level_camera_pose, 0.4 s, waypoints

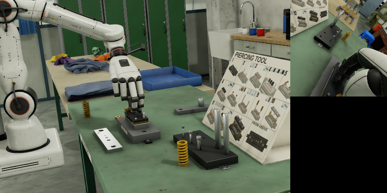R -75 377 1377, 0 100 0, 30 0 -95, 40, tips 20 34 177, 34 96 178, 9 96 178, -14 57 94, -30 55 85. Base. Camera 469, -2 24 97, 100 9 0
R481594594500600500530500405040t500500500i500500500m500500500r500500500l500500500 B500500500

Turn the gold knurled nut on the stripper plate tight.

R480594603500600500530500405037t502504500i500499499l500500499
